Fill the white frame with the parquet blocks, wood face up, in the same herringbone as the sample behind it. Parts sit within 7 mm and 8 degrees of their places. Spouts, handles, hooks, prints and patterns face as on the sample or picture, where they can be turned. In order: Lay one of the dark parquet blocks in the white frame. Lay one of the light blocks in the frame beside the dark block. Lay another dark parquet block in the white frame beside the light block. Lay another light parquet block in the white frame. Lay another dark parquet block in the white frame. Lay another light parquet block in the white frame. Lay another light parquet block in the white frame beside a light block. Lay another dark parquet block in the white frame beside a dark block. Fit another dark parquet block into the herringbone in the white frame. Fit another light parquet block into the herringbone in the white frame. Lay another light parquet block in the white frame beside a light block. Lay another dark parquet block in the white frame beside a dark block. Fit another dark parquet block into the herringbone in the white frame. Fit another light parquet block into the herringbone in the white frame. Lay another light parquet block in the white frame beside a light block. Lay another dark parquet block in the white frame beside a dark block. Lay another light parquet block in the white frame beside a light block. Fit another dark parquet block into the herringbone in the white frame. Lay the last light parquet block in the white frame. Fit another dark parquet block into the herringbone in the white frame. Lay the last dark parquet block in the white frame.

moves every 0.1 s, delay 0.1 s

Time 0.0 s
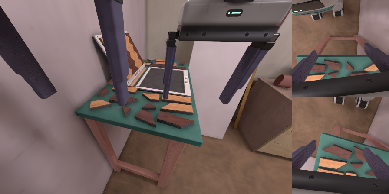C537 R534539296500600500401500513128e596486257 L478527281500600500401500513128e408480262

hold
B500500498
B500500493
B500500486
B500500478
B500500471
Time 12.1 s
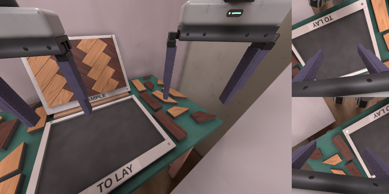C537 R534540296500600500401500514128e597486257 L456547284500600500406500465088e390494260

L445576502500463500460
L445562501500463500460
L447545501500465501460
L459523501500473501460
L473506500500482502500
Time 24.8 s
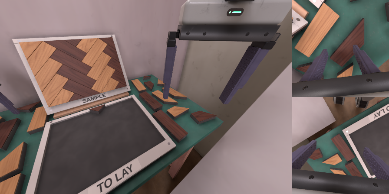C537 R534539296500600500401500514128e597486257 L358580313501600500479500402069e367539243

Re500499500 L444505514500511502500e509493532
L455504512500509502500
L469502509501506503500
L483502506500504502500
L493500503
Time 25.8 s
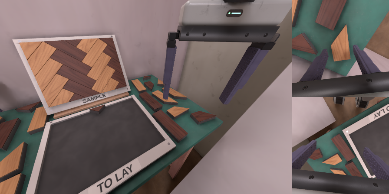C537 R534539296500600500401500514128e597486257 L330583319500600500459500409069e373536261

L500510500
L500511500
L500511500
L500509501
L500506500
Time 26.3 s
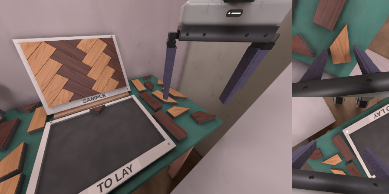C537 R534540296500600500401500514128e597486256 L330588319500600500459500409069e372538260

L500503500501500500460
L500501500501500500460
L500500500500500500460
hold
L500500500500500500460
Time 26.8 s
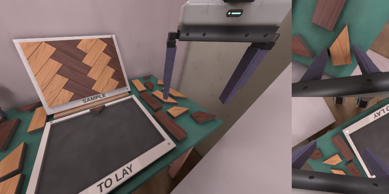C537 R534539296500600500401500514128e597486257 L330590319500600500459500409063e372538259

L500500500500500500490
L500499500500500500490
L500495500500500500490
L500490500
L500484500
L502480499500499501500
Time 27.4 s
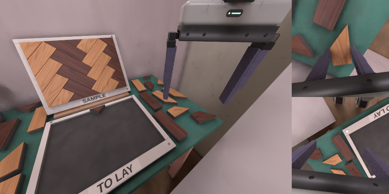C537 R534539296500600500401500514128e597486256 L330588319500600500459500409053e372538259

L509481499500497501500
L518484497500493500500
L533490495500488499500
L547495493500483499500
L557496491500479499500
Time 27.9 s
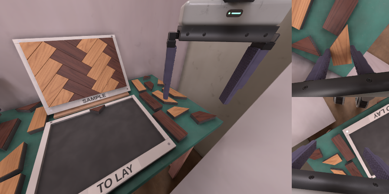C537 R534539296500600500401500514128e597486256 L339579318499600501470500405053e370538254

L564496490499477498500
L566497492499476498500
L566498494500476498500
L567498495500476498500
L567499497500475498500
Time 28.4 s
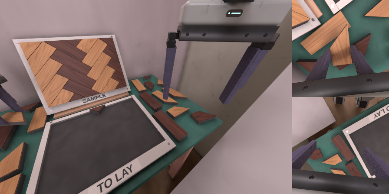C537 R534540296500600500401500514128e596486257 L373577314499600501512501401053e368539244

L567499500500475499500
L567500502499476499500
Re500500500 L567501504499476498500e510494532
L567501508500476498500
L566501513501476499500
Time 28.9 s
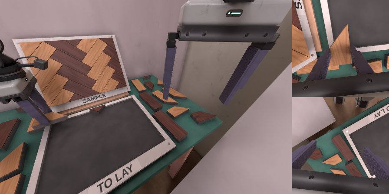C537 R534540296500600500401500514128e596486256 L409577313499600500556500417053e371538256

L564503517500476499500
L562504523500476499500
L558504529500476499500e537492546
L550504535501477499500e537486538
L540503539501479500500e536486531
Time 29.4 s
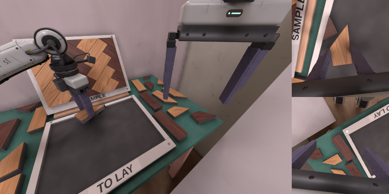C537 R534540296500600500401500514128e597486256 L444579324499600499587500451053e387535282

L526502533501484500500e527492521
L514501523502490499500
L505500512502495499500
L501500504
L500500501500500500500
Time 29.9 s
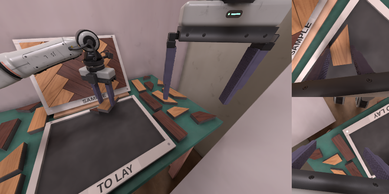C537 R534540296500600500401500514128e597486257 L457580339500600500597500475053e400531293

hold
hold
L499502501
L498506502
L498509501
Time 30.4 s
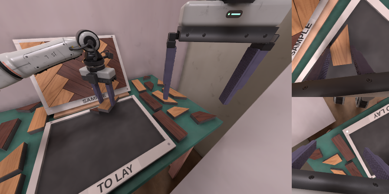C537 R534540296500600500401500514128e597486257 L457581339500600500597500475053e400531293

L499510500500501500500
L499509501
L499509502
L499507502
L498504502
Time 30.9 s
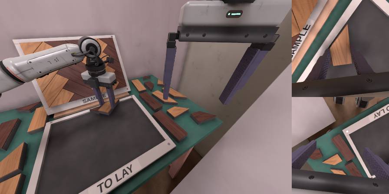C537 R534540296500600500401500514128e597486257 L456586340500600500597500474053e400533293

hold
L499501500500500500510
L499501500500500500508
hold
L500500501
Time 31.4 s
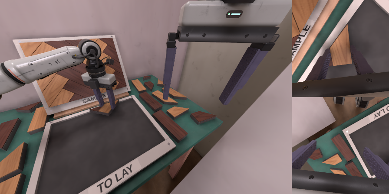C537 R534540296500600500401500514128e597486257 L456587340500600500597500474053e399534292

hold
L500496500
L499491499500499500500
L494488495500494500500
L487488490499488500530
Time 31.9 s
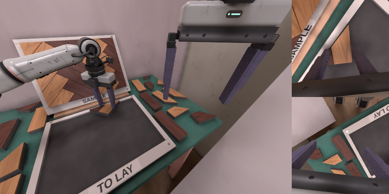C537 R534540296500600500401500514128e597486256 L455585340500600500597500474061e399533292

L473491481499477500500
L460494472498466500500
L451496467497459500500
L446496466497455500500
L445496467498454499500
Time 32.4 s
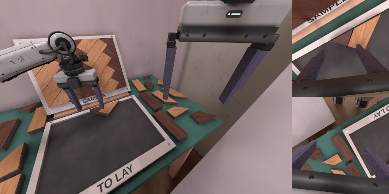C537 R534540296500600500401500514128e597486257 L438581328501600498597500525091e385533280

L443496468498454498500
L442497470497454498500
L441499474497454498500
L440499479498454498500
L438500483499454498500
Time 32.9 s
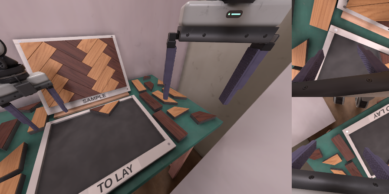C537 R534540296500600500401500514128e597486257 L406579312508600498541499591091e369538250

L437501490499454499500
L436501497499455499500e498506479
L437503509500455499500e499504493
L439504522501454499500e501499507
L446504536502454499500
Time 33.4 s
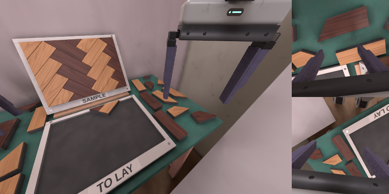C537 R534539296500600500401500514128e597486256 L371579308511599505454500589091e366541235

L453505546502455500500
L464506552502457500500
L474505553502461501500e513490544
L483503542502471502500e512491536
L491501528502482502500e509494524
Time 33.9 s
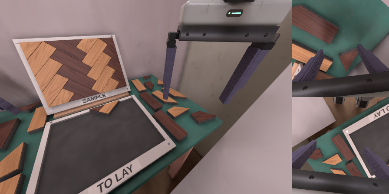C537 R534540296500600500401500514128e597486256 L347583331506599515403502524091e370538254

L497501515501491501500e506497510
hold
L500499502501500501500
hold
hold
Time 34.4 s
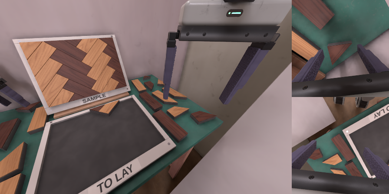C537 R534539296500600500401500514128e597486256 L345582339501599517400500507091e373536260

L501504501
L501508500
L500512500
L500513500
L500512500
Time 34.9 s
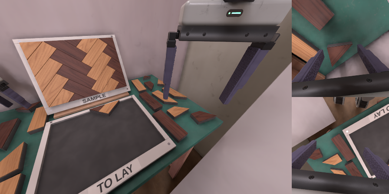C537 R534539296500600500401500514128e597486257 L345586339501598517400500507091e372537259

L500510500
L500507500
L500504500500500500460
L500501500500500500460
L500500500500500500460
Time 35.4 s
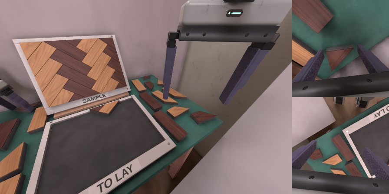C537 R534539296500600500401500514128e597486256 L345590339501598517400500507091e372538258

L500500500500500500460
L500500500500500500490
L500500500500500500490
L500499500500500500490
L500495500
L500490500
L500485500
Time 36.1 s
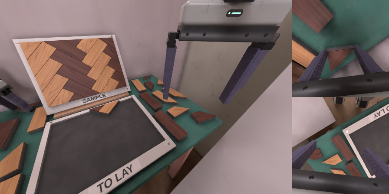C537 R534539296500600500401500514128e597486256 L345590339501598517400500507075e372538258

L501480499
L502479494500505500500
L505482485500511500500
L513488471500522500500
L522494459499532500500
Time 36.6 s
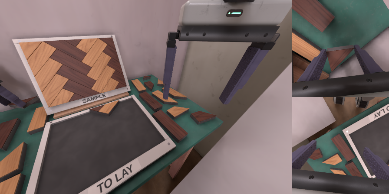C537 R534539296500600500401500514128e596486256 L346580335502598518401500515075e372536257

L532497455499538499500
L542498456499542499500
L551498464499544499500
L556497474499544499500
L560498484499544499500
